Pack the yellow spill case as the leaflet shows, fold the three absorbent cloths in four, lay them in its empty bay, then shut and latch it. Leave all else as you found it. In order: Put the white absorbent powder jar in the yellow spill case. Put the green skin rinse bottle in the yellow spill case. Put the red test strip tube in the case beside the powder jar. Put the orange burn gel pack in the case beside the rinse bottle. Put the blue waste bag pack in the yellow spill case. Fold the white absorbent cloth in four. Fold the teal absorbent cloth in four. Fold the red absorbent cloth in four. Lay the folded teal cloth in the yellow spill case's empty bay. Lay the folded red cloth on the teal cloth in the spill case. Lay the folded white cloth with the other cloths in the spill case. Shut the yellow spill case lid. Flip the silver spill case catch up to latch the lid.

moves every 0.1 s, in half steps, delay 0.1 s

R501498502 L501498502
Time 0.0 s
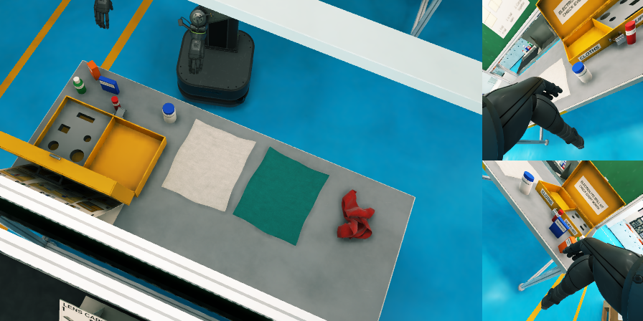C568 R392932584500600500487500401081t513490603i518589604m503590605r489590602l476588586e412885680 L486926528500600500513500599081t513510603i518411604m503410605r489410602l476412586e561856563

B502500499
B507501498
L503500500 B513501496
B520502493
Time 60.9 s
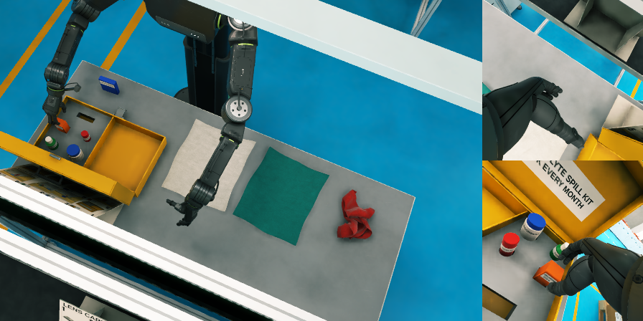C568 R355940468500600499461499408045t513510605i520568606m505567605r492534555l482533550e383885560 L476912361427563527463431562081t513510603i518411604m503410605r489410602l476412586e528851434

R568486587502498499500t500501500
R572494589i500499500
R574498589502496499500
R574500589500494500500
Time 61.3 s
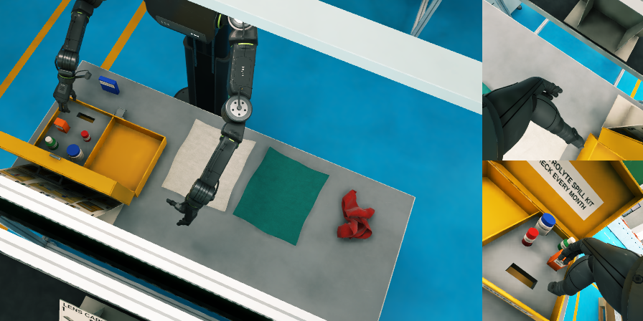C568 R365938481500600499461499408044t513511605i520568606m505567605r492534555l482533550e386882575 L476911361427563527463431562081t513510603i518411604m503410605r489410602l476412586e528851434

R576502588500494500500
R576502588500494500500
R576502588502494499500
R577504589502494499500
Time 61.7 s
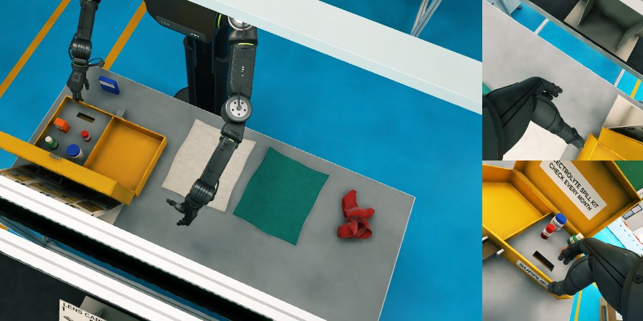C568 R376938495500600499464499407044t513511605i520567606m505567605r492534555l482533550e391878588 L476911361427563527463431562081t513510603i518411604m503410605r489410602l476412586e528851434

R576506588t500501500i500499500
R572512589500496500500m500499500
R566522585
R553546573
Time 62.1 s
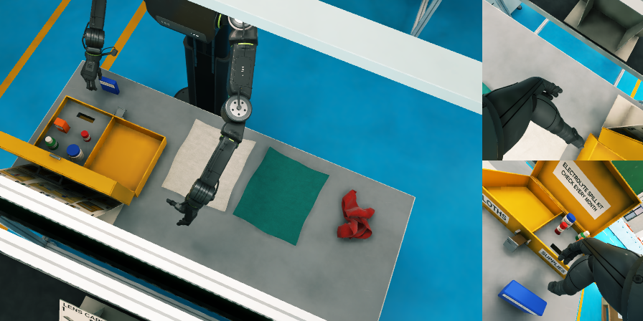C568 R388939509500600499466499406042t513512605i520566606m505567605r492534555l482533550e400873601 L476911361427563527463431562081t513510603i518411604m503410605r489410602l476412586e528851434

R538566554
R524568532
R513556516
R505536506
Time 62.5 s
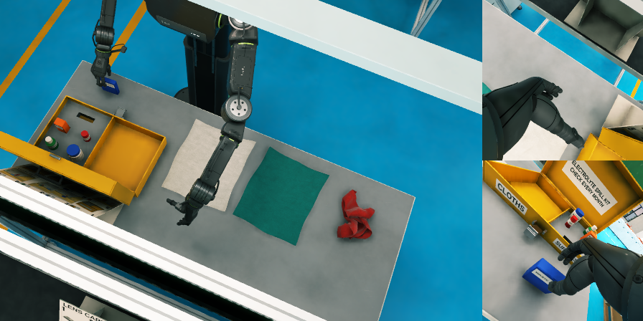C568 R394948517500600499467499406042t513512605i520566606m505567605r492534555l482533550e409873606 L476911362427563527463431562081t513510603i518411604m503410605r489410602l476412586e528851434

hold
hold
hold
hold
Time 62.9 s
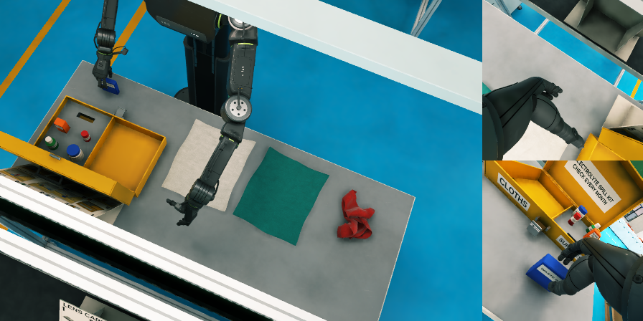C568 R394952517500600499467499406042t513512605i520566606m505567605r492534555l482533550e411874606 L476911361427563527463431562081t513510603i518411604m503410605r489410602l476412586e528851434

hold
Rt500505500i500494500m500495500
hold
Ri500493499m500495500
Rt500505499i500493499m500495500
Rt500505500i500494500m500495500
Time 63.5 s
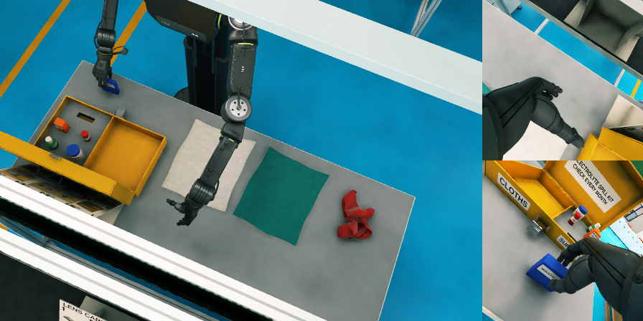C568 R394952517500600499467499406032t513516605i520560606m505562605r492534555l482533550e411875605 L476911361427563527463431562081t513510603i518411604m503410605r489410602l476412586e528851434

Rm500495500
Rt499504500i500495500m500495500
Rt499505500i500494500m500495500
Rt500505500i500494500m500495500
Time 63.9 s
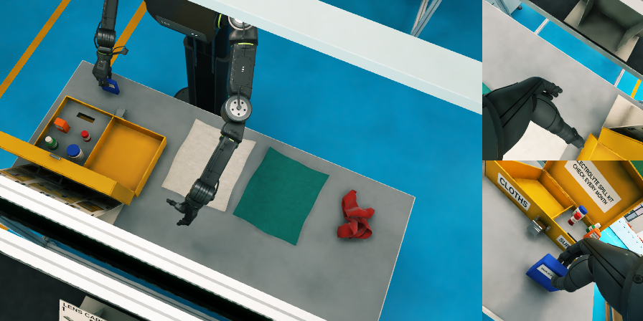C568 R394952517500600499467499406022t513521605i520554606m505556605r492534555l482533550e411874605 L476911361427563527463431562081t513510603i518411604m503410605r489410602l476412586e528851434

Rt500500499i500499500m500495500
Rt500500499m500495500
Rt501507498i499496498m500499499
Rt501513497i499493498m500498498r500500498l500500499
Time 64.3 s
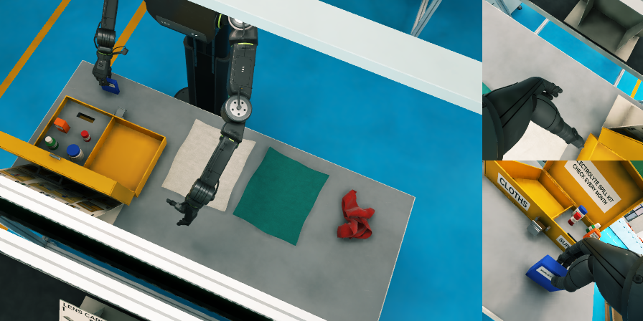C568 R394952517500600499467499406018t512521604i520552606m505551606r492534555l482533550e411874605 L476911361427563527463431562081t513510603i518411604m503410605r489410602l476412586e528851434

Rt501517497i499492498m500497498l501500498
Rt501515497m500495498r500500497
Rt502513497l501500498
Ri498491497r500500498l501500498
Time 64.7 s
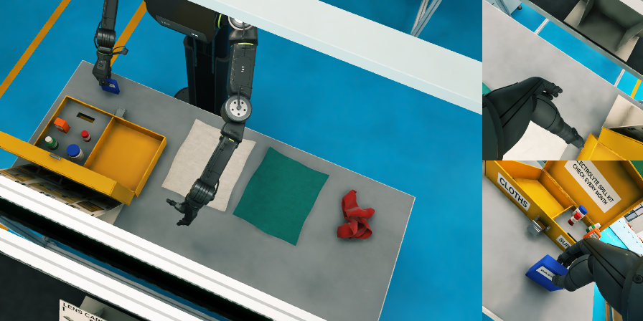C568 R394952517500600499467499406016t512524605i521551606m505552605r492534553l482533548e411874605 L476911361427563527463431562081t513510603i518411604m503410605r489410602l476412586e528851434

Rr500500498
Rr500500498l500500498
hold
Rr500500498l500500498
hold
hold
Rr500501498l500501499
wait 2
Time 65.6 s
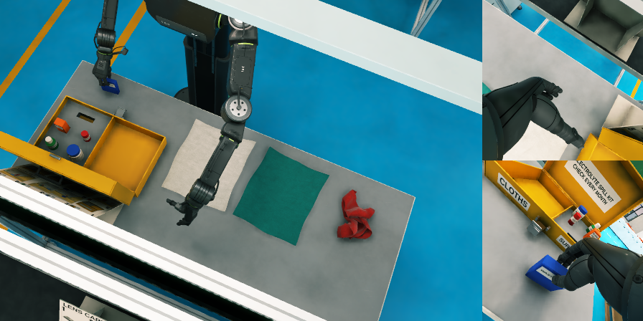C568 R394952517500600499467499406016t512524605i520551606m506552605r492534548l482534544e411874605 L476911361427563527463431562081t513510603i518411604m503410605r489410602l476412586e528851434

R500490500
R500476500
R499448498
R498424494
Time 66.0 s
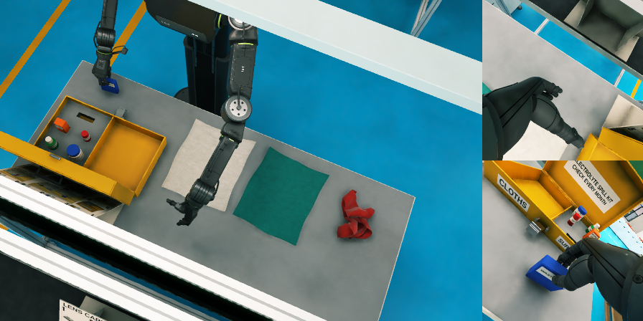C568 R394950517500600500467500406016t512524605i520551606m506552605r492535548l482534544e410874606 L476911361427563527463431562081t513510603i518411604m503410605r489410602l476412586e528851434

R491412479500500500500
R481414461
R471430441500502500500e438502465
R461446426
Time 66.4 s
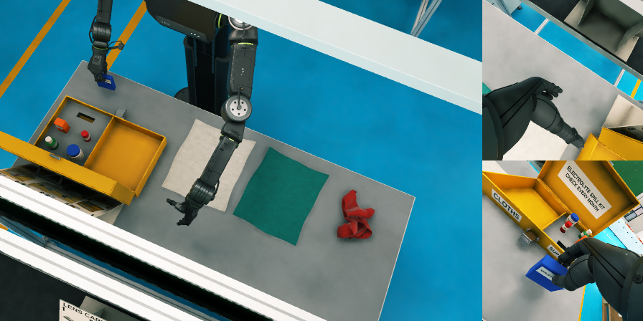C568 R392937513500600500467500406016t512524605i520551606m506552605r492535548l482534544e406870607 L476911362427563527463431562081t513510603i518411604m503410605r489410602l476412586e528851434

R455466418500504500500
R448480413500506500500
R445490413500508500500
R445496413498508501500
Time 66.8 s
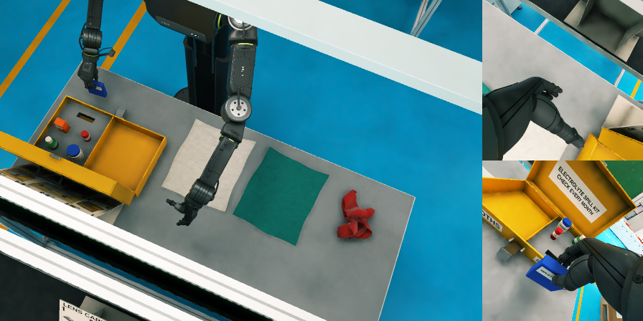C568 R384932500500600500465500407016t512524605i520551606m506552605r492535548l482534544e396873598 L476911361427563527463431562081t513510603i518411604m503410605r489410602l476412586e528851434

R447500412498506501500
R451508411498506501500
R458524416
R467540427
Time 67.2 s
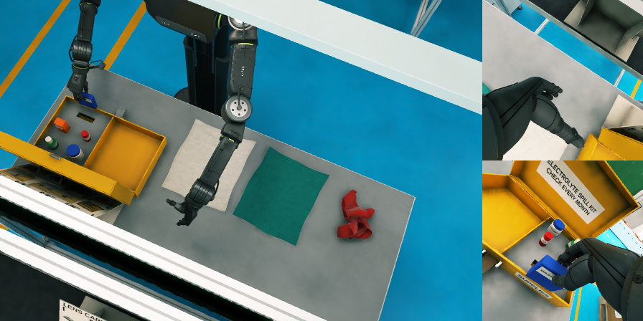C568 R376933486500600500461500408016t512524605i520551606m506552605r492535548l482534544e390880585 L476911361427563527463431562081t513510603i518411604m503410605r489410602l476412586e528851434

R480546449
R491542473t503513496m499494497r499501499l500501499
R500528490
hold
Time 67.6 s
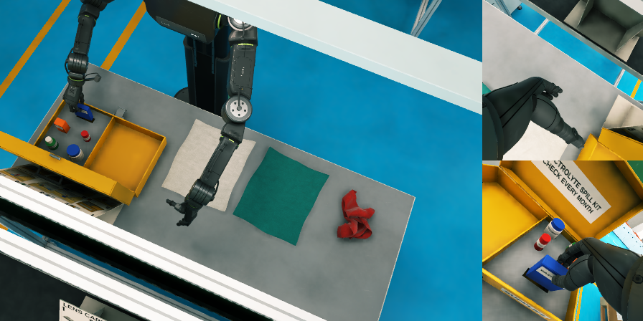C568 R372940478500600500461500408016t513523605i520551606m505552605r492535547l482535543e390885574 L476912361427563527463431562081t513510603i518411604m503410605r489410602l476412586e528851434

hold
hold
hold
R501500502
R503504500
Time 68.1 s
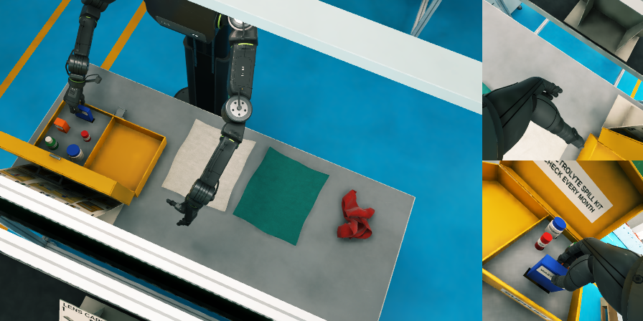C568 R373941478500600499461500408016t513523605i520551606m505552605r491535547l482535543e390886574 L476912361427563527463431562081t513510603i518411604m503410605r489410602l476412586e528851434

R504510502
R504516502
R501522502m500496499r500501500
R501524502
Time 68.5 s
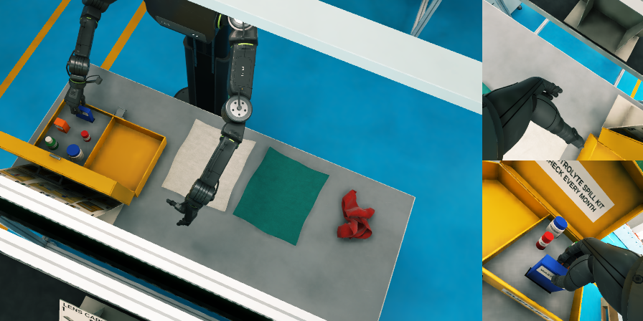C568 R373943478500600499461499408016t513523605i520551606m505552605r491535547l482535543e391887573 L476911361427563527463431562081t513510603i518411604m503410605r489410602l476412586e528851434

R501526502
R503526500
R503526500
R501524502
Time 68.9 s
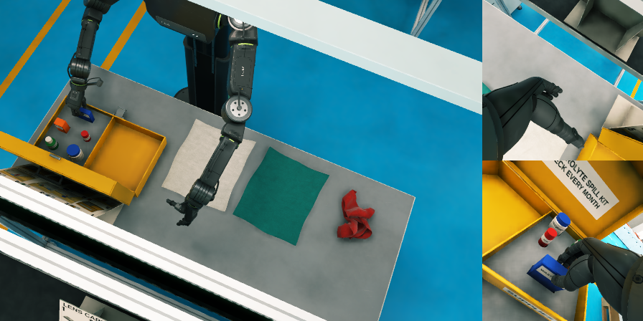C568 R373948478500600499461500408016t513523605i520551606m505552605r491536547l482535543e392888573 L476911361427563527463431562081t513510603i518411604m503410605r489410602l476412586e528851434

R500520500
R500514500
Rt501513497m500495498
hold
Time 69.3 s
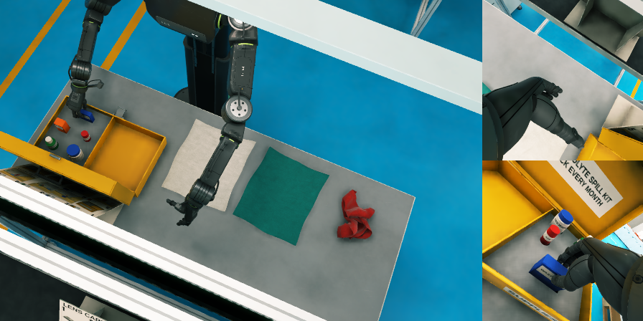C568 R373951477500600499461499408015t513523604i520551606m505552605r491536547l482535543e393889572 L476911361427563527463431562081t513510603i518411604m503410605r489410602l476412586e528851434

hold
hold
Rt501507499i499496499m500498499
Rt500501500i500501500m500501500
Rt500499500
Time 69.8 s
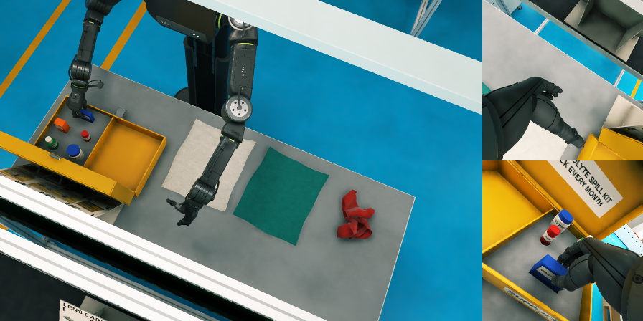C568 R373951477500600499461499408016t512523605i520550606m505551605r491536547l482535543e393889571 L476911361427563527463431562081t513510603i518411604m503410605r489410602l476412586e528851434

Rt500499500i500502500m500502500
Rt500498500i500502500m500502500
Rt500498500i500503500m500503500
Rt500493499i500510499m500509500r500498502l500499503
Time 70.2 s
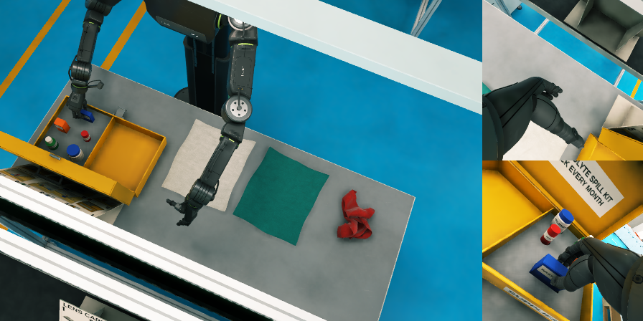C568 R373951477500600499461500408020t512521605i520553606m505553605r491536547l482535543e393889571 L476912361427563527463431562081t513510603i518411604m503410605r489410602l476412586e528851434

Rt500495499r500498503
Rt500497500i500507500r500499505l500498505
Rr500499504
R501490502l500500503
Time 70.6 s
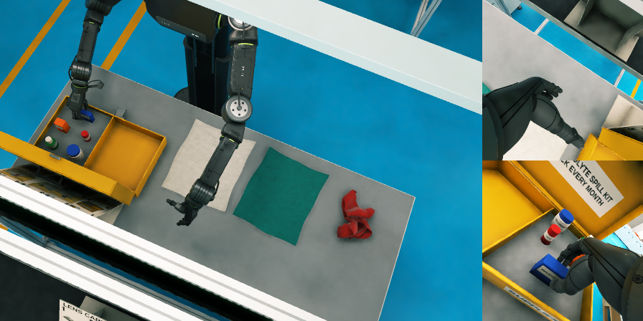C568 R373951477500600499461499408034t512515604i520562605m505562605r491534550l481534546e393889571 L476911361427563527463431562081t513510603i518411604m503410605r489410602l476412586e528851434

R503474503r500500502l501500501
R503460503r500500502l501500501
R503450503l501500501
R503456503r500500502l500500501
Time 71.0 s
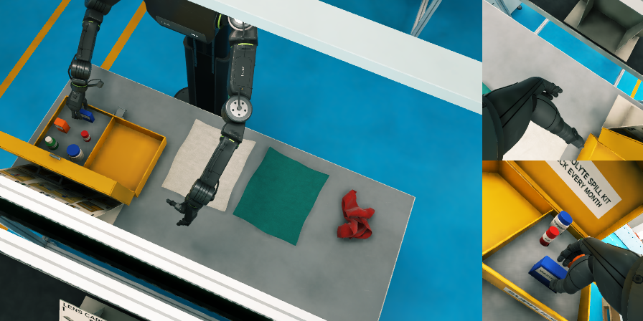C568 R373948478500600499461499408034t512516605i520563606m505562605r491534553l482533549e393889572 L476911361427563527463431562081t513510603i518411604m503410605r489410602l476412586e528851434

R503470503l500500501
hold
hold
hold
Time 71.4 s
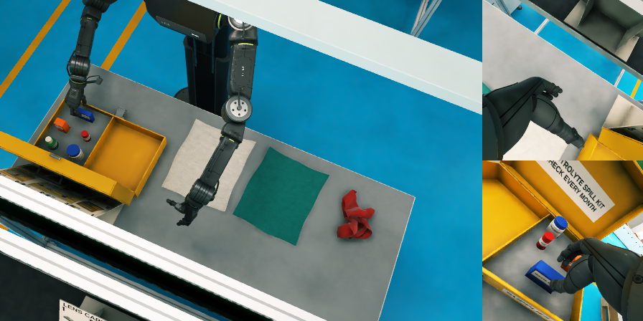C568 R373943478500600499461499408034t512516605i520563606m505562605r491534555l482533550e391887573 L476911361427563527463431562081t513510603i518411604m503410605r489410602l476412586e528851434

R501498502
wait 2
Li501500500r500507501l500501501
Lm501500500r500532497l501517506
Li502500500m502500500r501553476l505544499
Lr502547460l506553476
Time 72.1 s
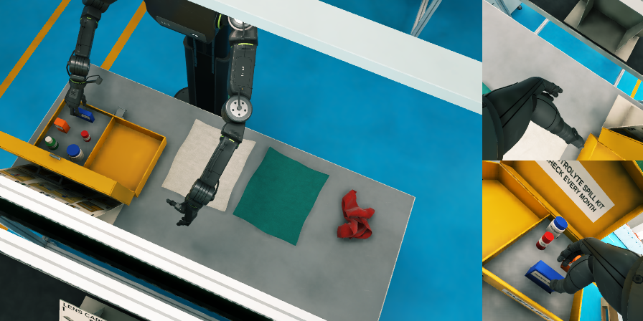C568 R373943478500600499461499408034t512516605i520563606m505562605r491534555l482533550e391887573 L476911361427563527463431562081t513510603i518411604m504410605r489420603l477416588e528851434

Lr502525458l504537460
Lr501505475l501513466
Ll500500485
Lr500499497l500499496
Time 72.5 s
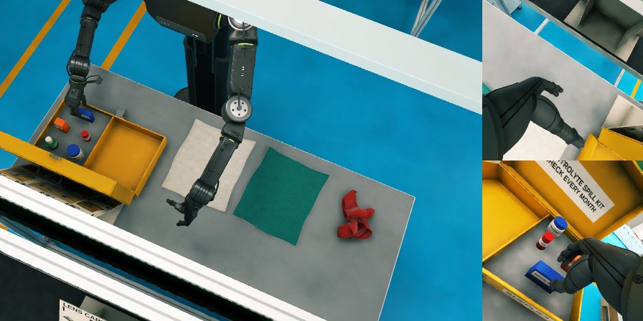C568 R373943478500600499461499408034t512516605i520563606m505562605r491534555l482533550e391887573 L476911361427563527463431562081t513511603i520411604m505410605r492467559l482468555e528851434

R504498499 L501498504499502498500r500500498
R507494497 L501498507497504497500l501500498
R514488489 L499500511495512494500t500499500i500501500m500501500
R522480480 L497502518491520489500
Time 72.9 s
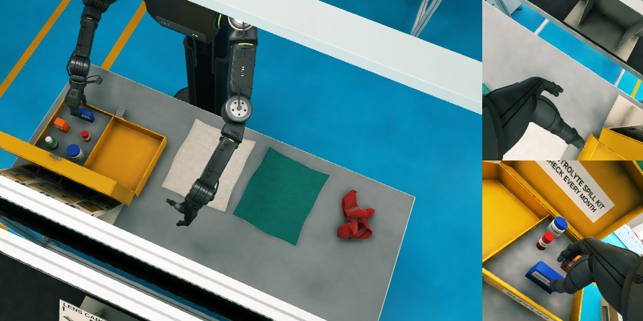C568 R373943477500600499461499408034t512516605i520563606m505562605r491534555l482533550e391887573 L476912361428564527463431562081t513511603i520411604m505410605r492466556l482467551e528851434

R530476470 L494506525489528483500t500498501i500503501l500500499
R535474464 L493508529486532480500i500501501m500502500
R537478460 L492510532485534481500t500498501i500502501m500503500
R539484459 L491510533483534483500
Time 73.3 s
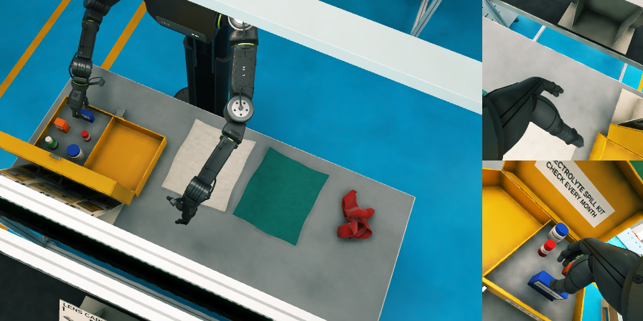C568 R377940473500600500461500408034t512516605i520563606m505562605r491534555l482533550e392889570 L475913364437570532466437570081t513509604i520413605m505412605r492466555l482467550e530851433

R540490457 L492514538483534483500t500497501i500502500m500501500e522496498
R540494457 L490514539483534483500t500492502i500502501m500502501
R539496456 L490516542483534483500t500498500i500499500m500502500
R539498456 L491518543482534484500t500498500i500501499m500504500
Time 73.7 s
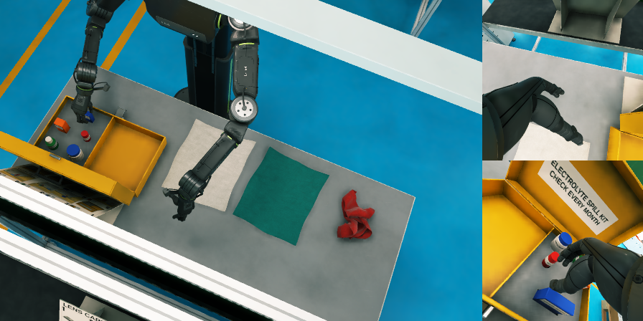C568 R383938467500600500461500408034t512516605i520563606m505562605r491534555l482533550e395893564 L474915370450579536474447581078t513505605i520417606m505414605r492466555l482467550e534851433

R537500457 L491520546482534484500t500499499i500501499m500504499
R537500457 L491520546480532485500m500504500
R539500456 L488522548479532484500t500496500i501499499m500504500
R538498454 L489522550479532484500i501497498m500503500
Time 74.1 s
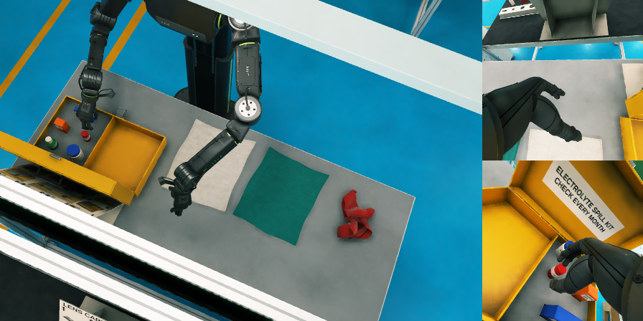C568 R389938459500600500461500408034t512516605i520563606m505562605r491534555l482533550e398896557 L473919376464587535485458590070t513502605i519420607m505419605r492466555l482467550e538851434

R538498454 L487524551480534485500t500497500i500495499
R536498455 L489524553480534485500t500485501i500501500m500507500r500500499l500500499
R536498455 L490526554479534486500t500497500i500497498m500505500r500500501l500500501
R536498455 L490528557479532486500t500498499i500504498r500500501l500500501
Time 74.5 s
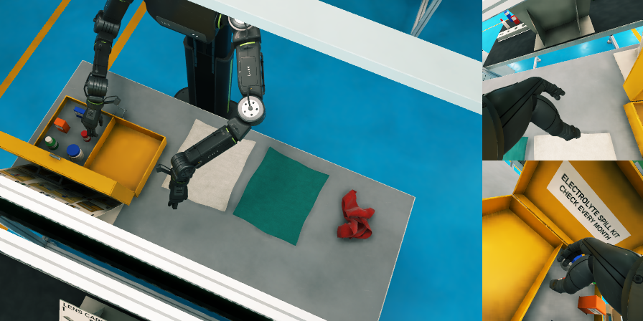C568 R394938452500600500461500408034t512516605i520563606m505562605r491534555l482533550e402898549 L471923383478593530499469595064t513497605i520419607m505423605r492466555l482467550e541852434

R538500454 L488530558477532488500t500501499i500506498m500504500r500500501
R536500455 L488534561477532488500t500498499i500510499
R536500455 L489536563476532489500t500496500i500506500m500505500e504512505
R535500454 L489538566475532492500t500495500i500506500m500504500
